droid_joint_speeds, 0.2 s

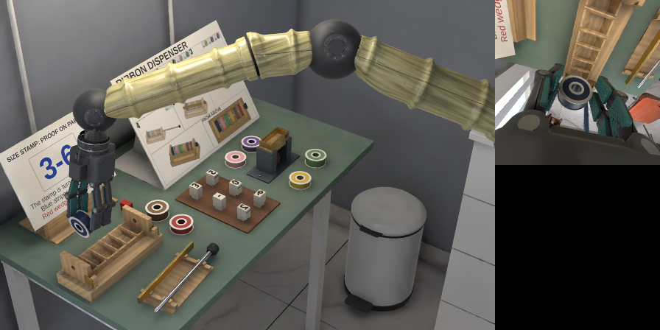R joints 113 15 28 45 -22 -65 -48, 1049 -249 151, 14 19 -97, -80 60 1, 55. Torso joints 563. Camera 754 986 1153, -2 -81 -58, -100 3 0

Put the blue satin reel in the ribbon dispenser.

[-0.09, 0.09, 0.17, 0.16, 0.13, 0.50, -0.06, 0.60, 0.001]
